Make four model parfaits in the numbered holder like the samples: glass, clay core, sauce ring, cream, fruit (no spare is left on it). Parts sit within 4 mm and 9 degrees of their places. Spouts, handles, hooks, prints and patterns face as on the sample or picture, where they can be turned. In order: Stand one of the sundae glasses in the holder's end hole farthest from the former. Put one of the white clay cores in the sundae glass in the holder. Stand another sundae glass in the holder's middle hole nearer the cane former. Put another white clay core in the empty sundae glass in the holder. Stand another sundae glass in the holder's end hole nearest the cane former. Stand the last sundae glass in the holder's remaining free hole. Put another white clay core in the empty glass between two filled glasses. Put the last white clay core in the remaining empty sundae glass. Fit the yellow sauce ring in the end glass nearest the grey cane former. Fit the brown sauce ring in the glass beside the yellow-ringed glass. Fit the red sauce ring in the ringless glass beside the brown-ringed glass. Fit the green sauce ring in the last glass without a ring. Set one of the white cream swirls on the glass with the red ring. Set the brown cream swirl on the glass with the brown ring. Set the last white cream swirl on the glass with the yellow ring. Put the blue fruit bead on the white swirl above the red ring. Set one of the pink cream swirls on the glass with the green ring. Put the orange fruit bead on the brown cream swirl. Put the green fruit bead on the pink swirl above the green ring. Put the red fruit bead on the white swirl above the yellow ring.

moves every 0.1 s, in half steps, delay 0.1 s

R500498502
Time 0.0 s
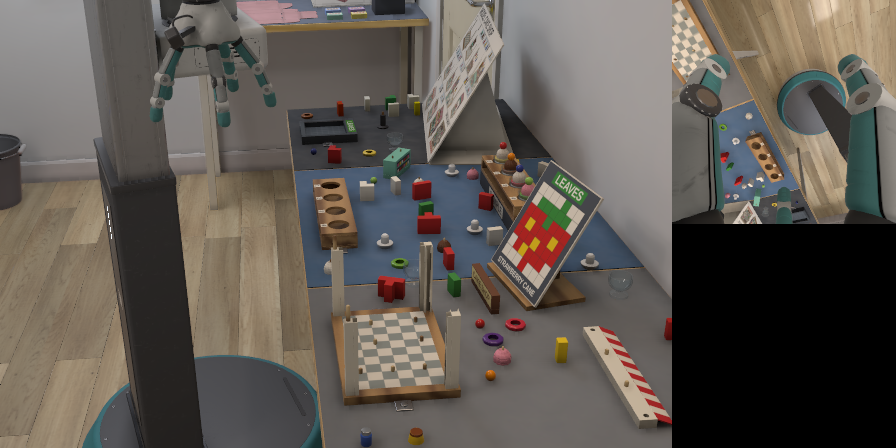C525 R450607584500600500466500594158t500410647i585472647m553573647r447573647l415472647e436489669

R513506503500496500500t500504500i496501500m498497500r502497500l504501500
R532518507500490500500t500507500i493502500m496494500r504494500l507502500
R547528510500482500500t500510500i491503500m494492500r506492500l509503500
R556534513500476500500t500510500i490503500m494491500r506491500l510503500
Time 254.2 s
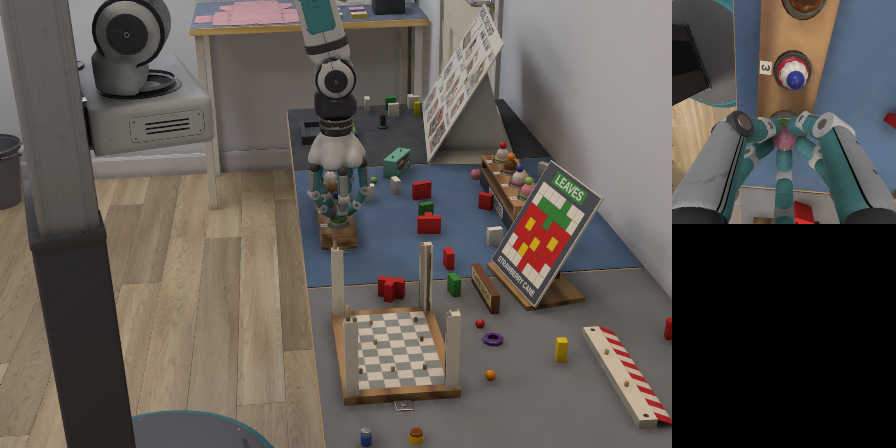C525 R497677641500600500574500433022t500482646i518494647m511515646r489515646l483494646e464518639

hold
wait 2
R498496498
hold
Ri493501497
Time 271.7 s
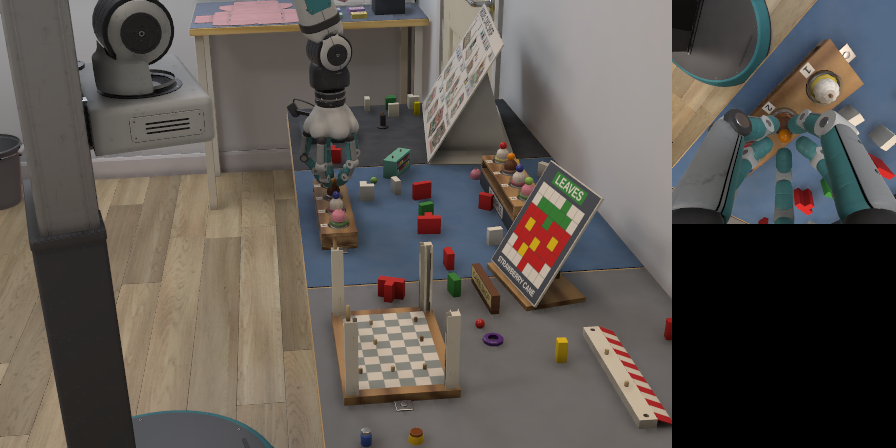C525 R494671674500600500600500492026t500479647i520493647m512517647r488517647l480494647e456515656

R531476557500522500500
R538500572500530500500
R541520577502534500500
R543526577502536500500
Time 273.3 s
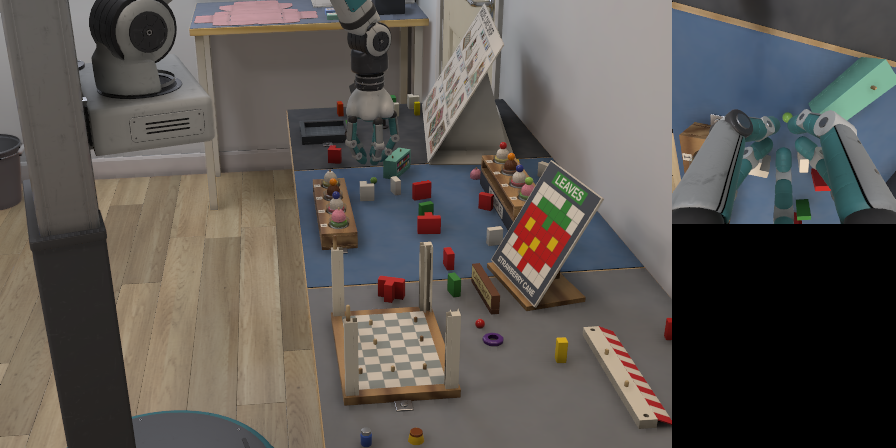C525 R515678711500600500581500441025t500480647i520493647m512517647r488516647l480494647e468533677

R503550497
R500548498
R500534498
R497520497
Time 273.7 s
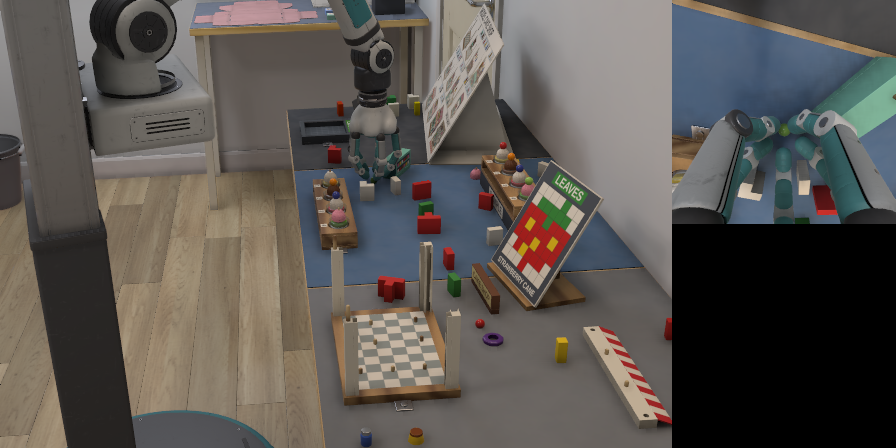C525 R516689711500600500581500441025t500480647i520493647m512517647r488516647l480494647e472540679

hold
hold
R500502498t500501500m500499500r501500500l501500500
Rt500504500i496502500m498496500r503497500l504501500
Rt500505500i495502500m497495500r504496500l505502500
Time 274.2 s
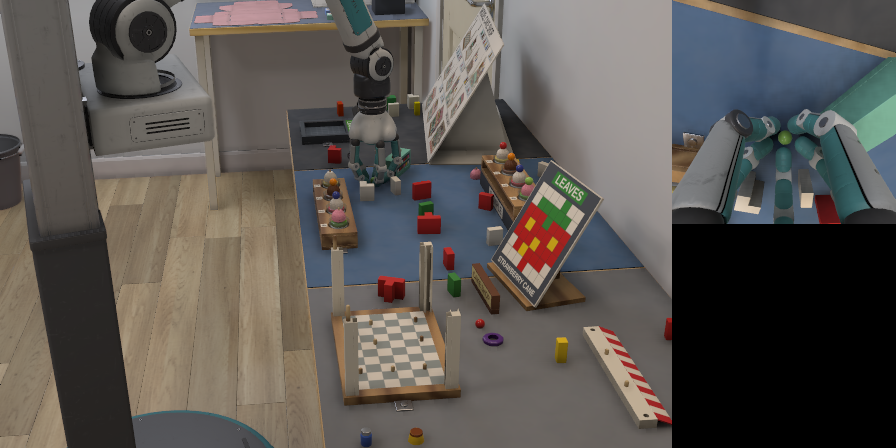C525 R516690711500600500581500441025t500480647i519493647m512517647r488516647l481494647e472541680

Rt500505500r503496500l505502500
Rt500505500i495502500m497495500r503495500l505502500
Rt500505500i495502500m497496500r503495500l505502500
Ri495502500m496495500r503495500l505502500
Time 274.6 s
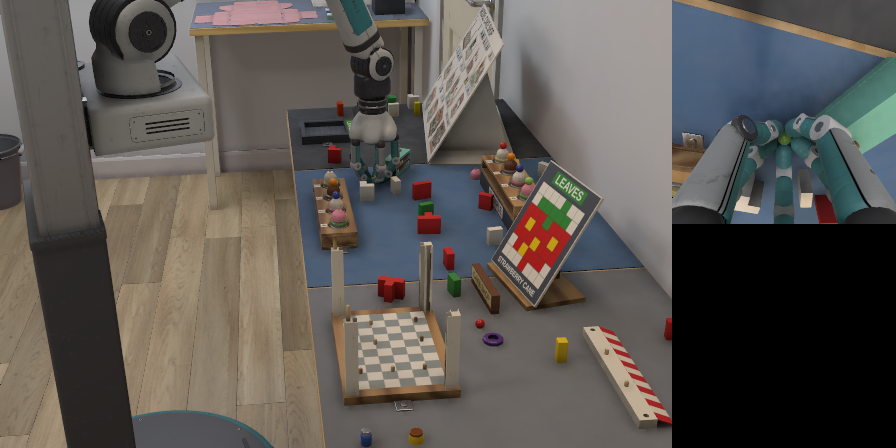C525 R516690711501600500581500441013t500486647i514495647m509512647r491512647l486496647e472540680

Rt500502499i498501499m498498499r502498499l502501499
Rt500504497i494502496m496495496r504495496l506502496
R497504497500500502500
hold
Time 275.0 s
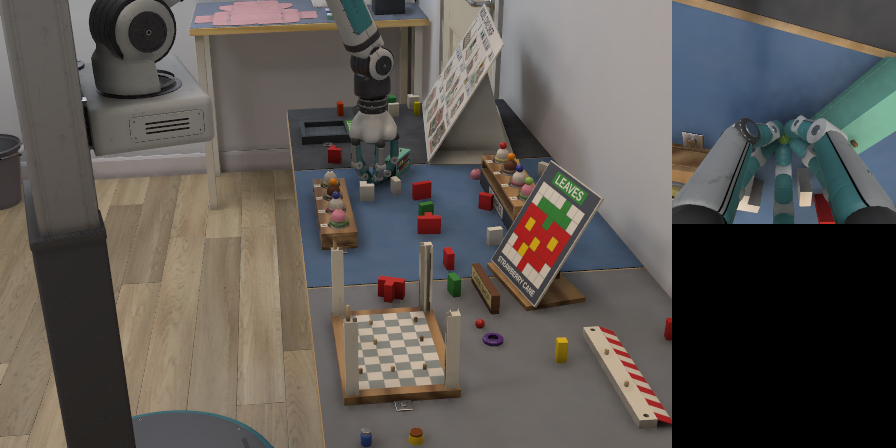C525 R516690711501600500581499441011t500486647i513496647m508511647r492511647l487496647e472541679

Ri495502497r503496497l505501497
hold
hold
R497486497i496501498m498496498r503497498l504501498
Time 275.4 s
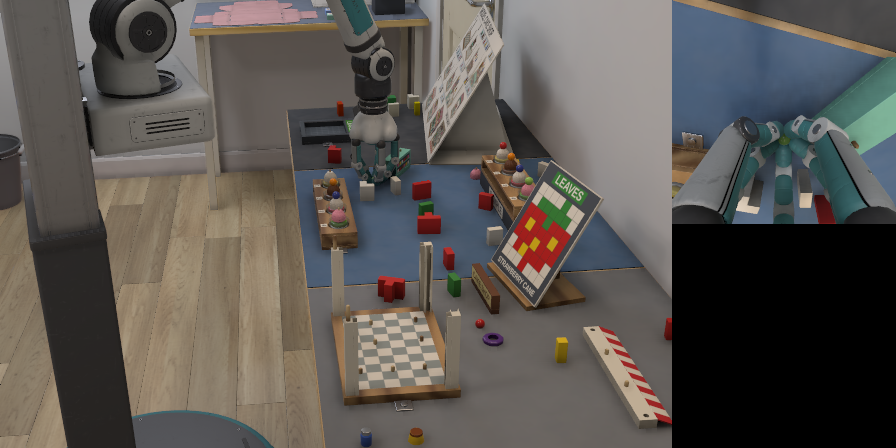C525 R516690711500600500581500441011t500487647i513496647m508511647r492511647l487496647e472541679

R497462497l503501498
R491442477m498497498
R480436447t500503498i497501498r502497498
R475446420t500503499l503501499
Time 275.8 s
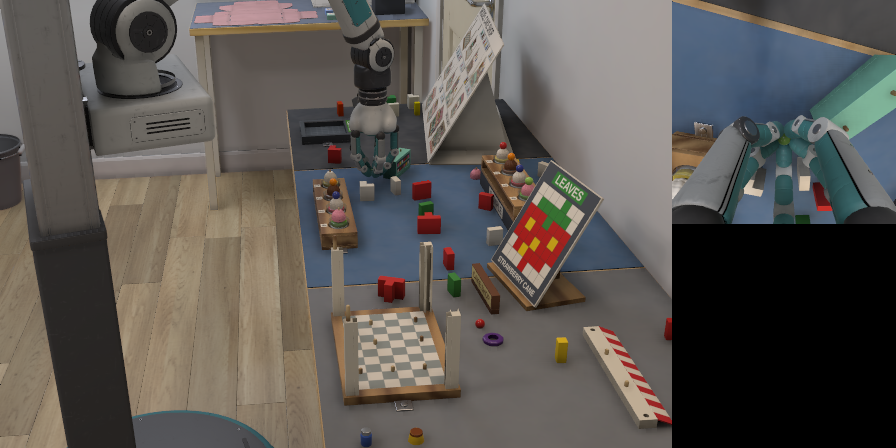C525 R514680706500600500581500441011t500487647i513496647m508511647r492511647l487496646e468532674

R469466402
R467480395
R471480392i497501499
R477474392r502498499
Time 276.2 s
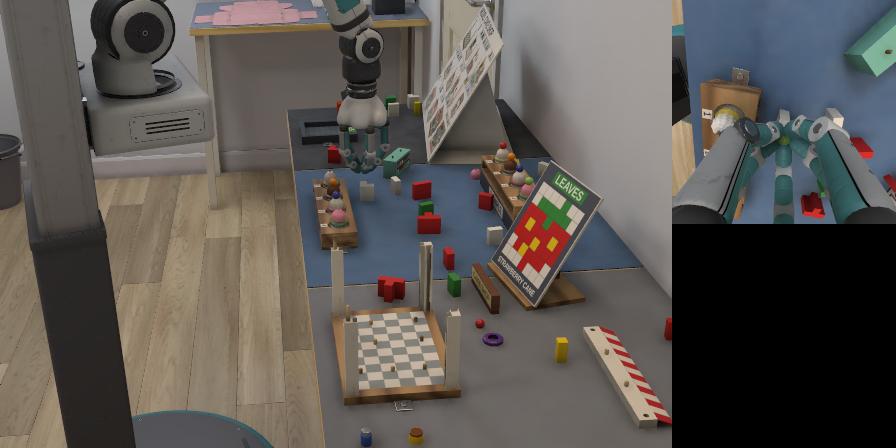C525 R508674684500600501581500441012t500486647i514496647m508511647r492511647l487496647e464522662

R481470394m498497499
R481470394
R479472392
R475476393
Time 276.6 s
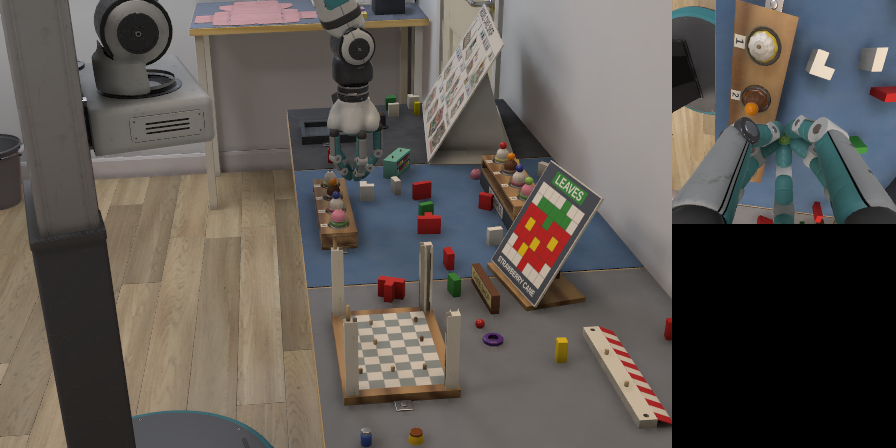C525 R504669664500600501581500441012t500487647i514496647m508512647r492511647l487496647e459515649

R472482398
R473488412
R475492432
R483496459
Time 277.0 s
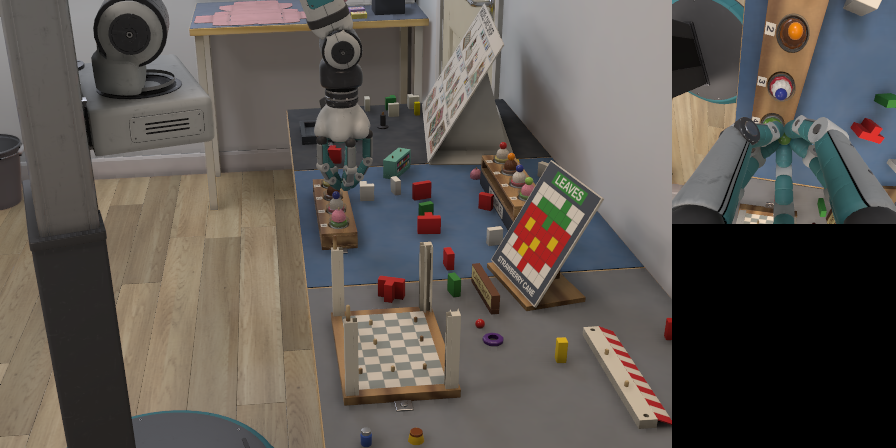C525 R498666644500600501581501441012t500487647i514496647m508512648r492511647l487496647e454511639

R494498483
hold
hold
R498502500
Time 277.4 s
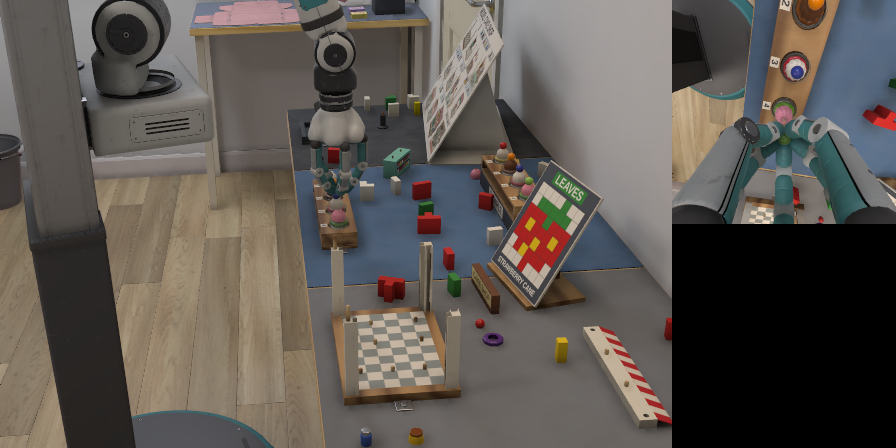C525 R497665641500600500581500441012t500487647i514496647m508512648r492511647l487496647e453511638

R498516498t500507496i491502495m494491494r506492495l508503495
R498532498t500513492i482505489m489484488r511484489l517506489
R500538498t500519488i474508482m484477480r516478481l525508482
R500536498t500519488i475508482r516478481l525508482
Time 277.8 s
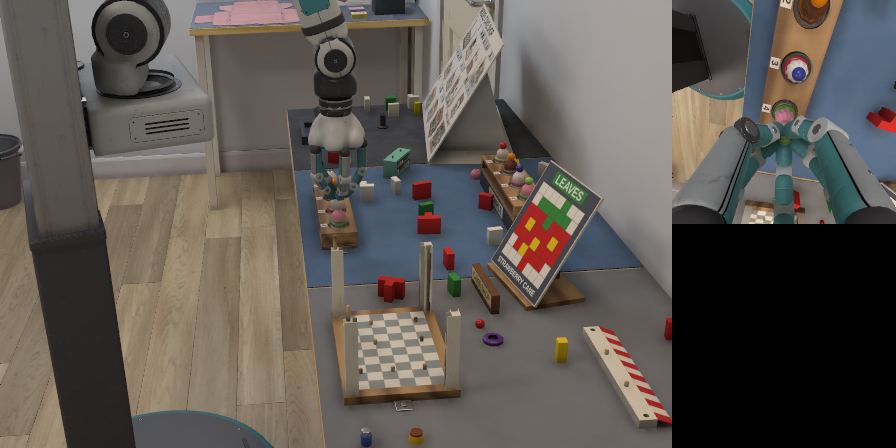C525 R497670641500600500581500441010t500488646i512496646m508510647r492510647l488497646e459514639

R500526498
R498516498
R498510498
R498510498
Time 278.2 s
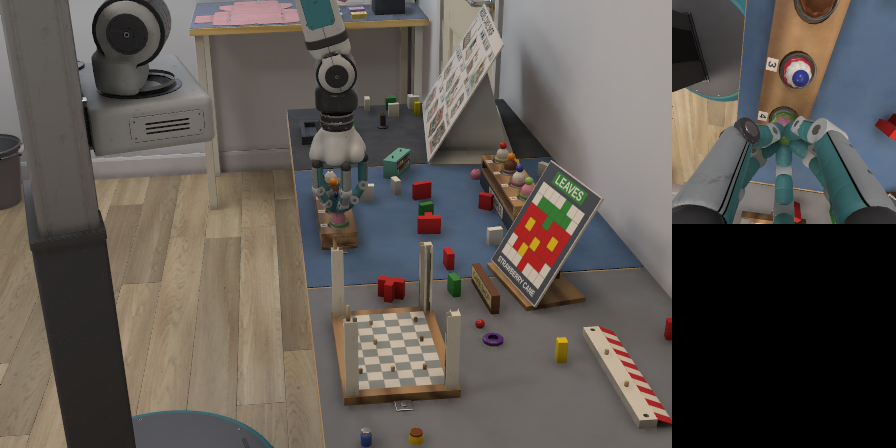C525 R497675641500600500581500441009t500488646i512496646m507510646r493510646l489497646e463517639

hold
hold
R498494500t500517489i478506484m486481484r513481484l521507485
R498484500t500513492i482505488m489484488r510485488l516505489
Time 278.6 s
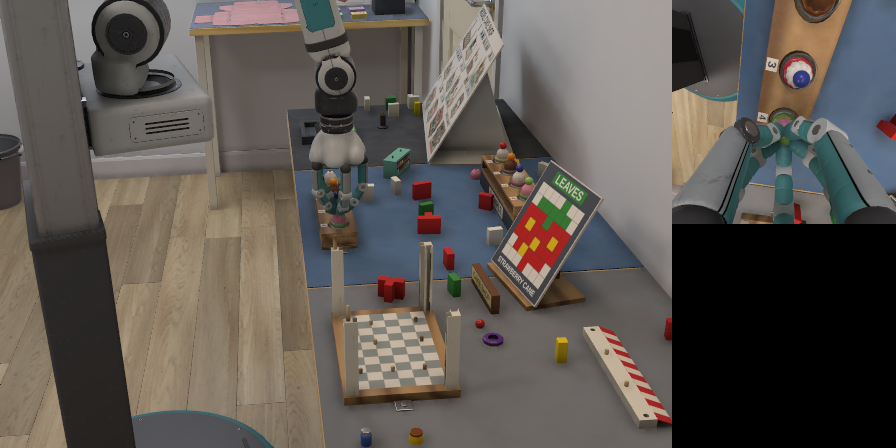C525 R497676641500600500581500441009t500488646i512496646m507510646r493510646l489497646e463517639

R498486498t500511494i485504491m491487491r509488491l513504492
Rt500509495i488503493m493489493r507490493l511503494
Rt500508496i490503495m494490494r506491494l510503495
Rt500507496i491502495m495491495r505492495l508502496
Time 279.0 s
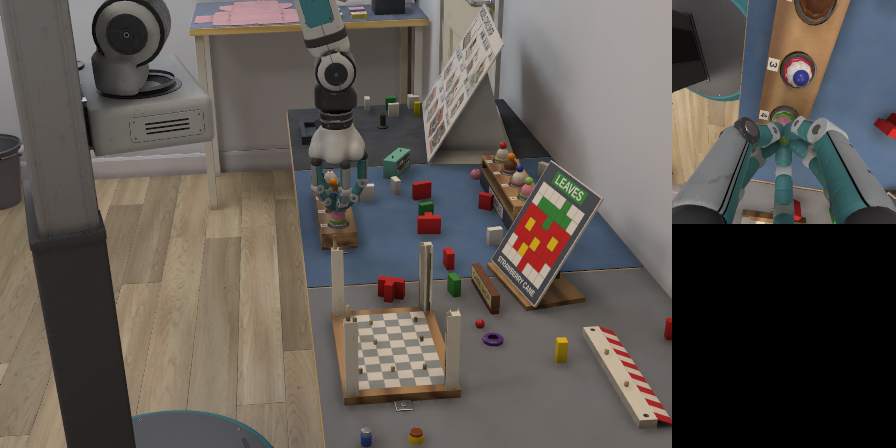C525 R497674641500600500581500441010t500487647i512496646m508510646r492510646l488496646e461516639

Ri492502495m495492495r505493495l507502496
R498508498t500506497i492502496m495493496r504494496
R498514498i493502496m496493496l506502497
R500512498
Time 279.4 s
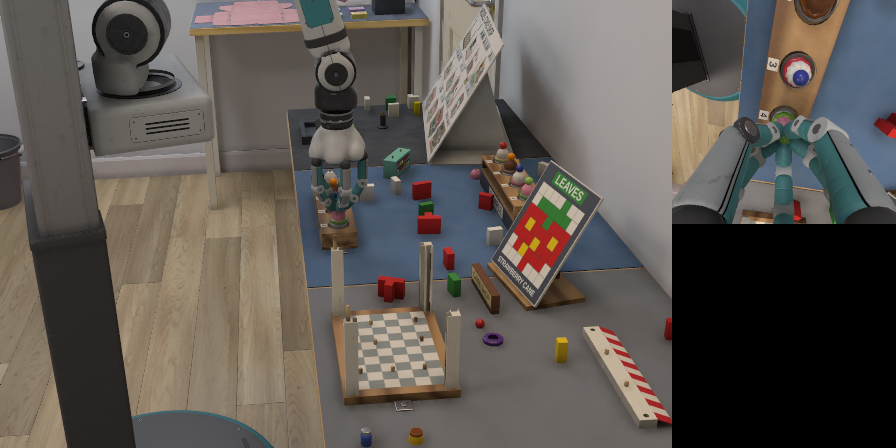C525 R497675641500600500581500441010t500487647i513495647m508510647r492510647l488496646e463517639

Rm496494496r504494497
Rt500506497i493502497
hold
R498502500t500504498i495501498m497495498r503496498l504501498
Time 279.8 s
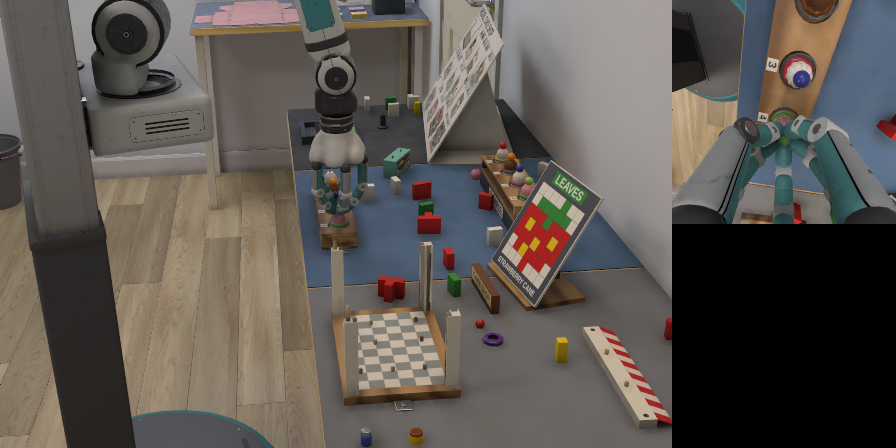C525 R497675641500600500581500441010t500487647i513496647m508510647r492510647l488496646e463517639

R498500500t500501499i498500499m499498499r501499499l501500499
R498498498t500499500i500500499m500501500r500501500l499500500
Ri501500500
Rt500499500m501501500r499501500l499500500
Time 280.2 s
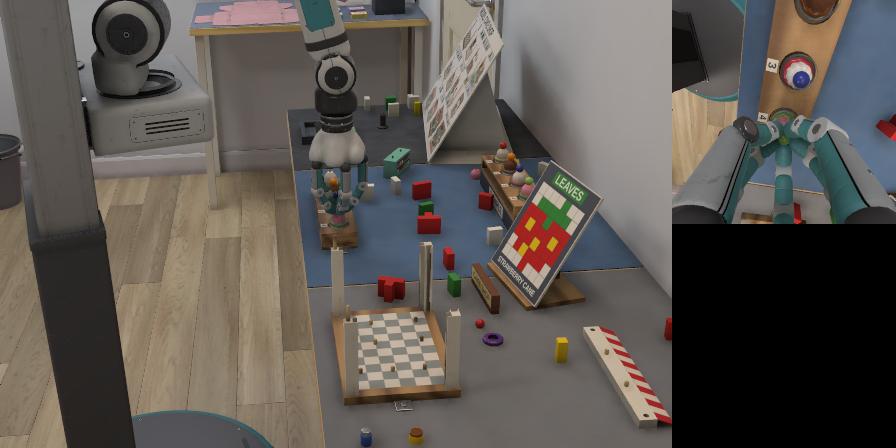C525 R497675641500600500581500441013t500485647i514495647m508511647r492511647l487496647e463517639

Ri501500500
Rt500497500i503499500m502502500r498503500l497499500
Rt500494500i507498500m504505500r496505500l493498500
Rt500494500m504505500r496505500
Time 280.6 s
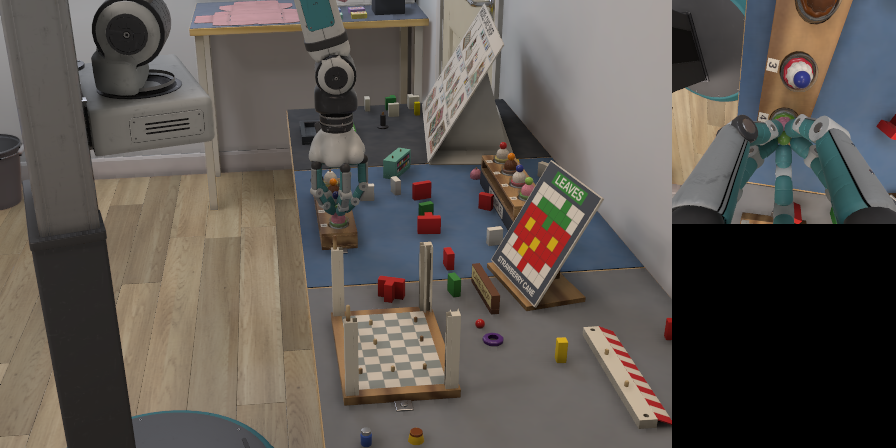C525 R497675641500600500581500441016t500483647i516495647m509513647r490513647l485495647e463517639

Ri504499500
Rl498499500
R500496498t500502500i498501500m499500500r501500500l501500500
R500478498m499499500
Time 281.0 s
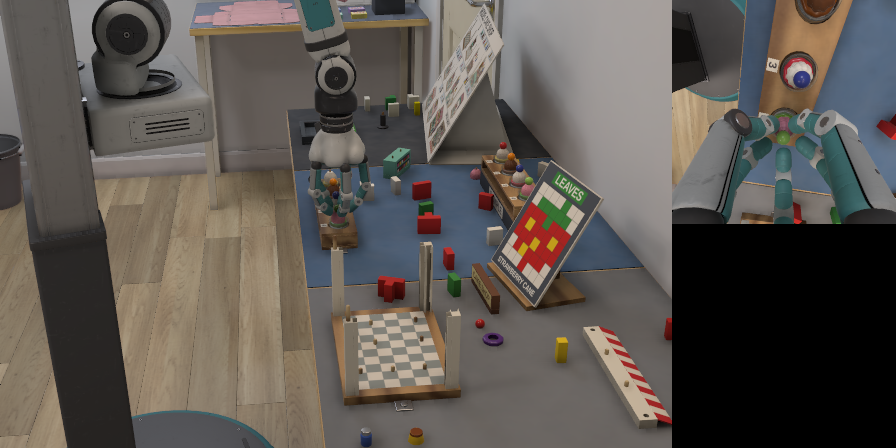C525 R497675641500600500581500441027t500478647i520493647m513517647r487517647l479494647e463517639

R501460496
R515464474500502500500
R534482450500506500500
R553504431500514500500
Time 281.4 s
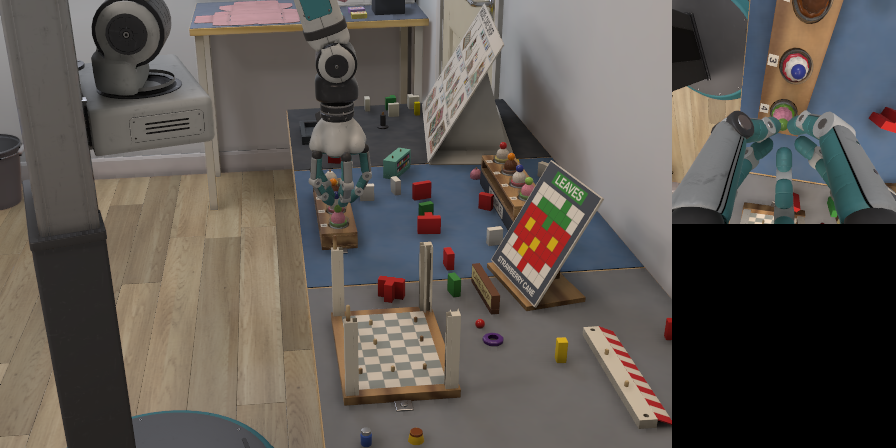C525 R501669635500600500580500439024t500481647i518494647m512516647r488516647l481494647e458514636

R561518423500522500500
R565520423500528500500
R567514422500530498500
R567508422498530498500
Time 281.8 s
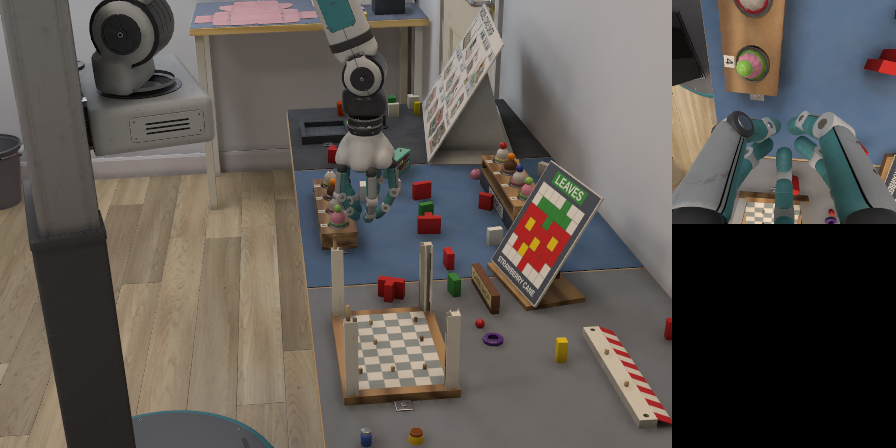C525 R513672621500600501569501427024t500481647i518494647m512516647r488516647l481494647e467520627

R568506424498532500500
R568504424500534500500
R570504424500534498500
R570502424500532498500
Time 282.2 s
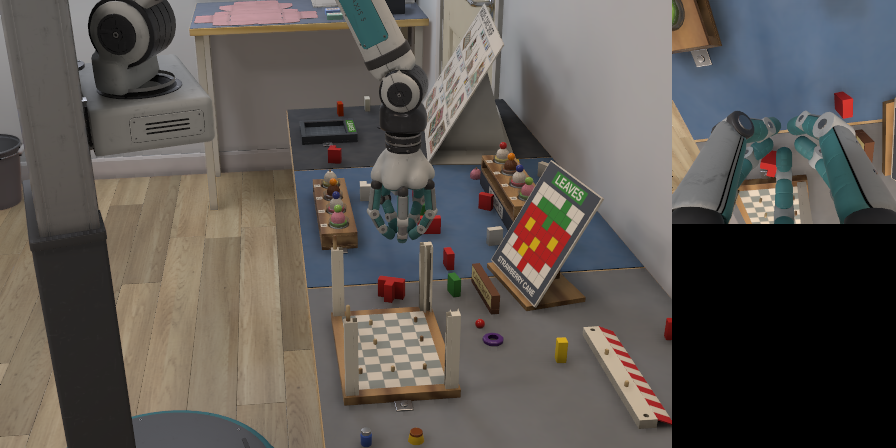C525 R530674603500600501546501411024t500481647i518494647m512516647r488516647l481494647e474528618

R570502424498532498500
R568502424498530500500
R568504424500528500500
R563504421500524498500
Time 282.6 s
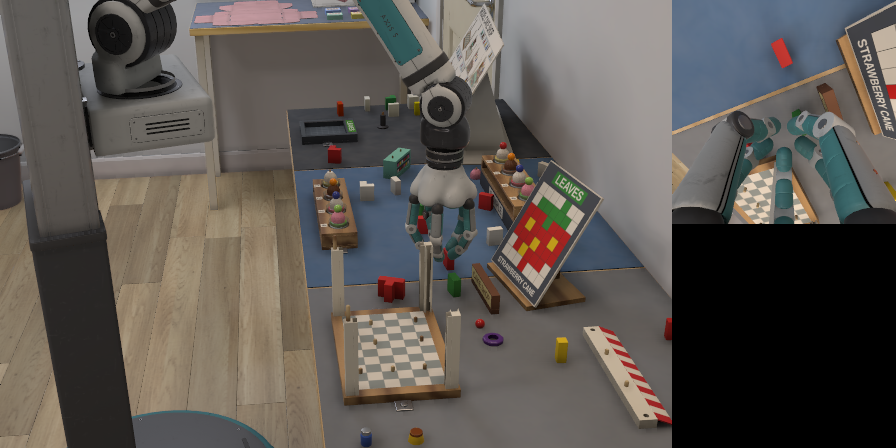C525 R543675588499600500528501404024t500481647i518494647m512516647r488516647l481494647e480538610

R556504418500520498500
R539506414
R520508412498504498500
R499506427
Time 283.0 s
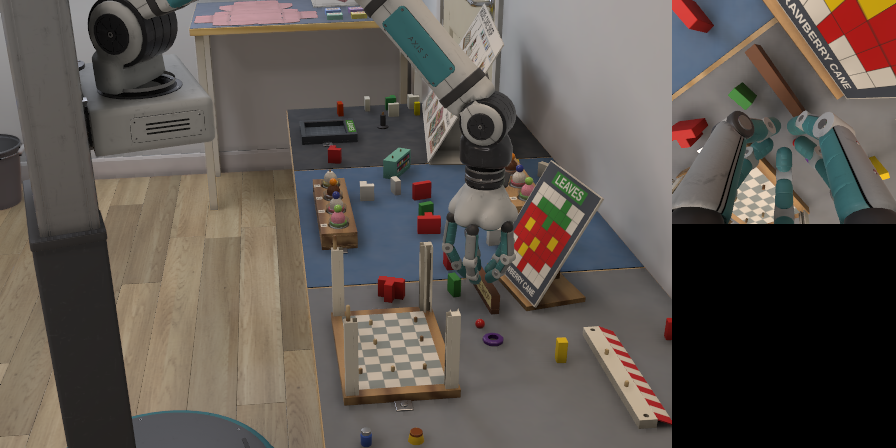C525 R554677570500600501516501401024t500481647i518494647m512516647r488516647l481494647e483550602

R483504450
R482500475
hold
hold
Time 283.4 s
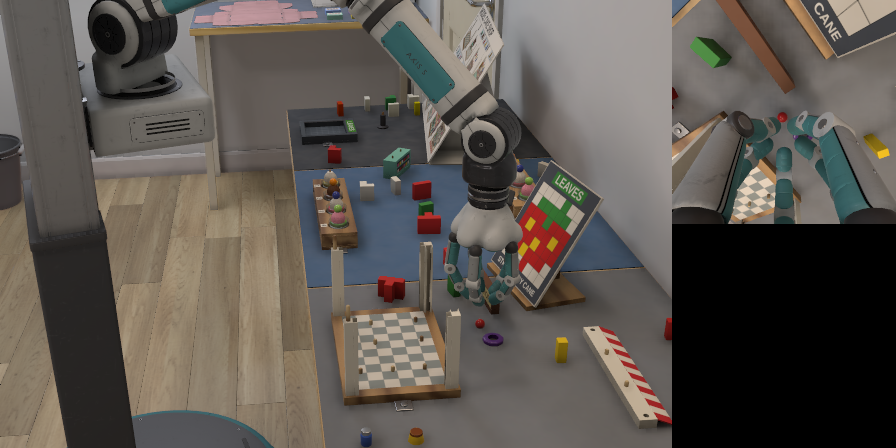C525 R552678560500600500516500401024t500481647i518494647m512516647r488516647l481494647e482551598

hold
hold
hold
R497496503
hold
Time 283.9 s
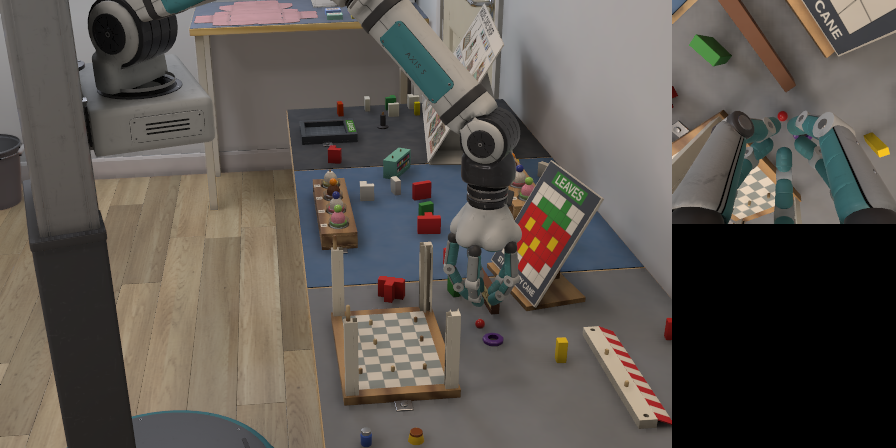C525 R552678560500600500516500401024t500481647i518494647m512516647r488516647l481494647e482551598

hold
R498498502
hold
R498500502
R496516501
R494536501
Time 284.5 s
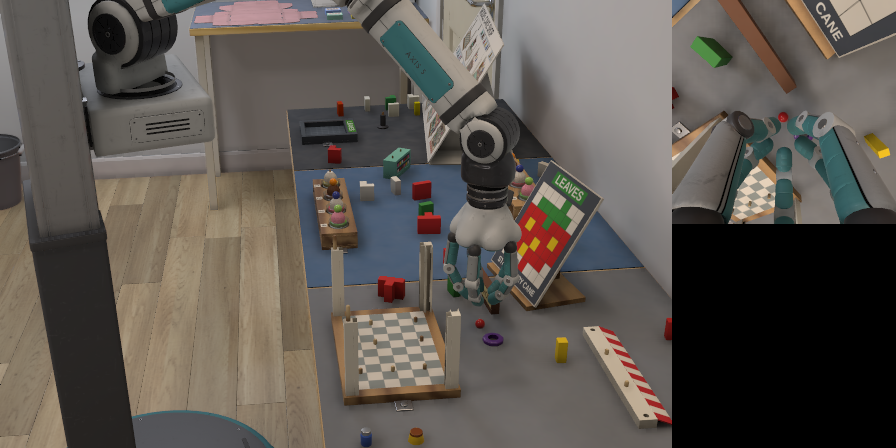C525 R552679561500600500516500401024t500481647i518494647m512516647r488516647l481494647e483551598

R494548501500494500500
R498550500500490500500
R498538500500492500500
R498522500500494500500
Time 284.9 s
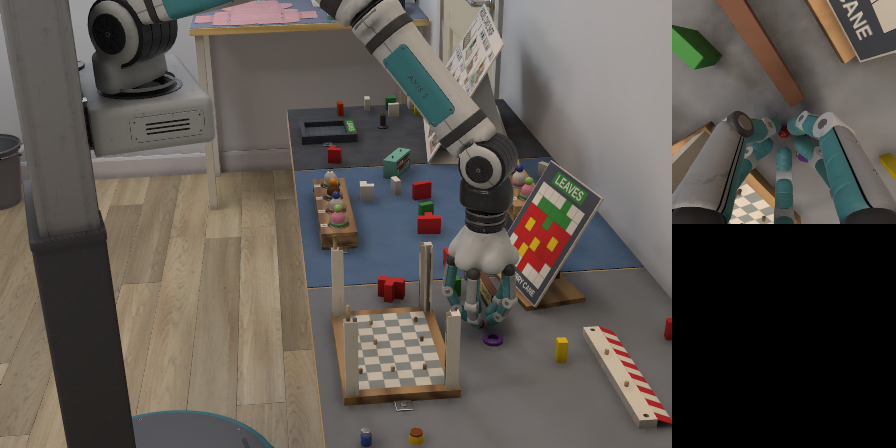C525 R552690561500600500521500402024t500481647i518494647m512516647r488516647l481494647e485558597

R498508500
hold
hold
Rt500504500i497501500m498497500r502497500l503501500
Rt500506500i495501500m497496500r503495500l505501500
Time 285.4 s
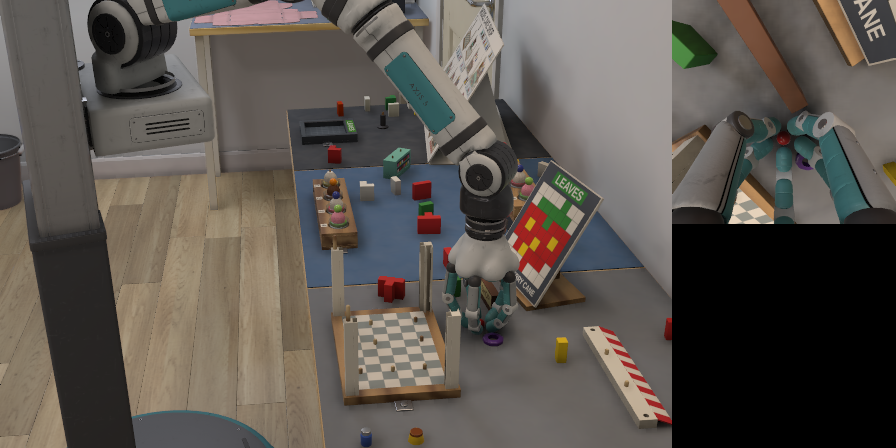C525 R552690561500600500522500402023t500481647i518494647m512516647r488516647l481494647e486559597

Rm497496500
Rt500506500i495502500m497495500r503495500l505502500
Rt500506500i495502500m497495500r504495500l505502500
Rt500501500i495502500m496495500r501499500l505502500
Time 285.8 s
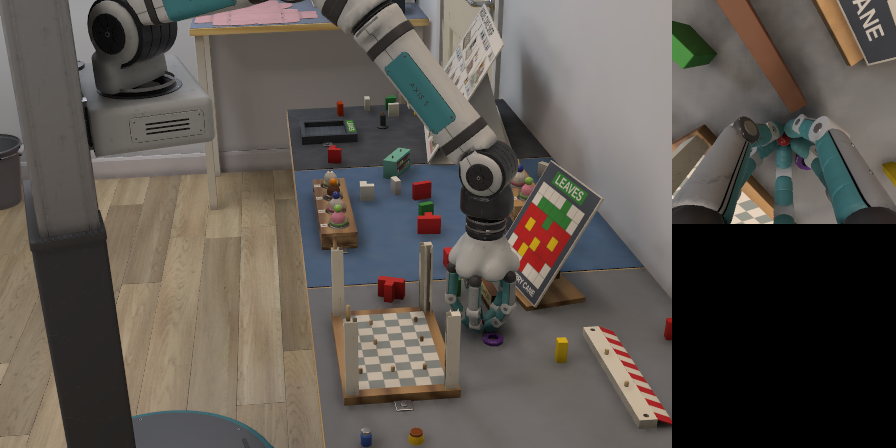C525 R552690561500600500522500402012t500487648i513496647m509512648r491512648l486495647e485559597

Rt500503498i497501499m498497498r502497498l502501499
Rt500506496i494502496m496494495r505494495l505502496
R495504503m496495496r505494496
hold
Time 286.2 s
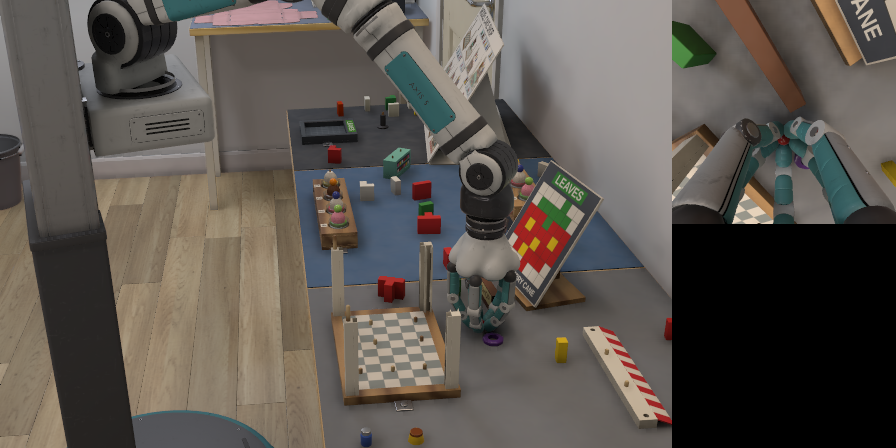C525 R552690561500600500522500402011t500488647i512496647m508511647r492511647l487496647e485559597

hold
R495478503
R495452507t500504498i496501498m497496497r503495497l504501498
R500432529
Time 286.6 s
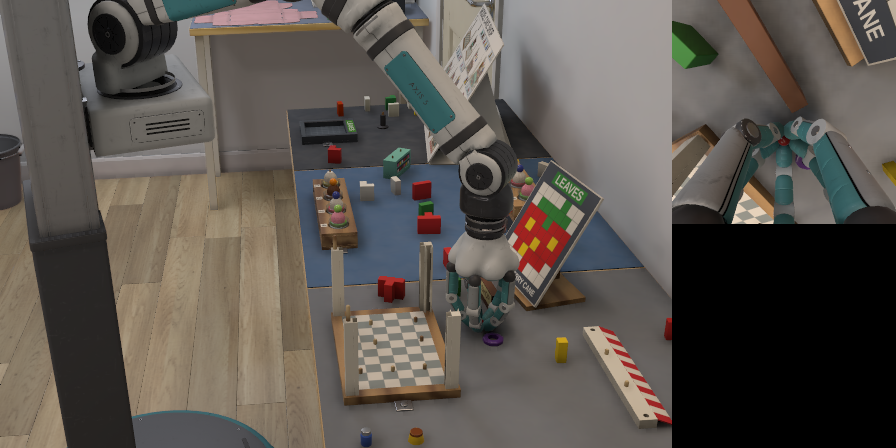C525 R552687561500600500522500402011t500488647i512496647m508511647r492512647l487496646e484555597

R500432559i497501498l503501498
R496450585m497496498r503496498l503501499
R485472601
R471484604
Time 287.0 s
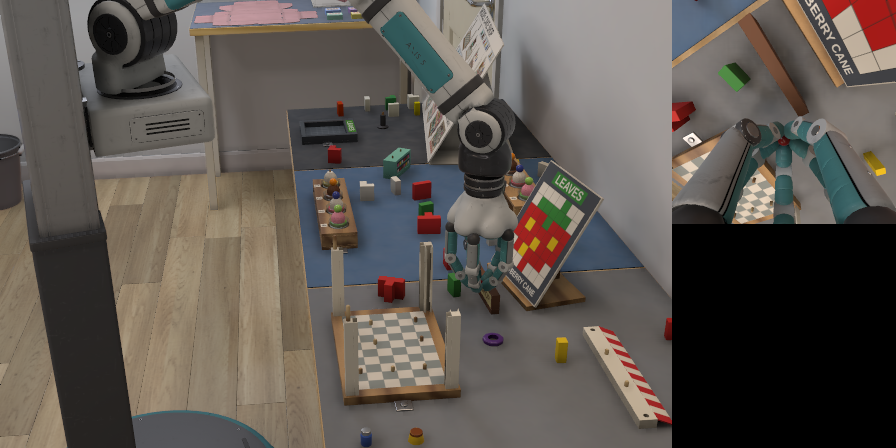C525 R551675578500600500522500402012t500488647i512496647m508511647r491512648l487496647e482543607

R461484603
R452486600
R448486599
R445486598t500503499
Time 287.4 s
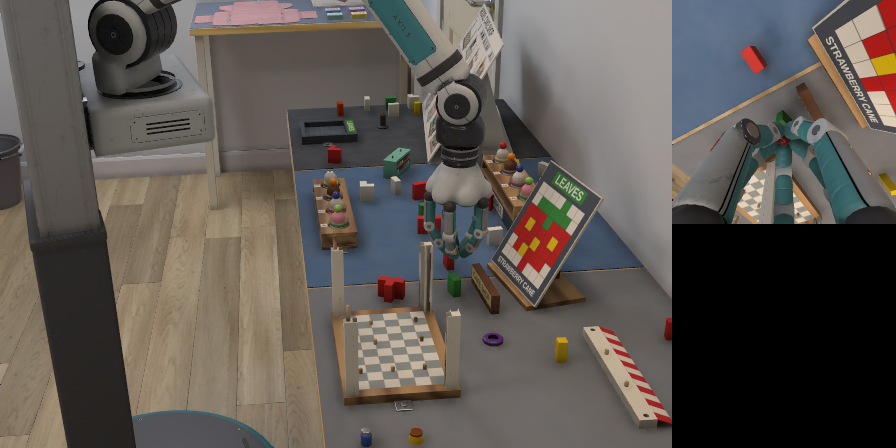C525 R543673597500600500522500402012t500488647i512496647m508511647r491512648l487496647e478533618

R445488598i497501499
R445488596
R447488595
R447488595
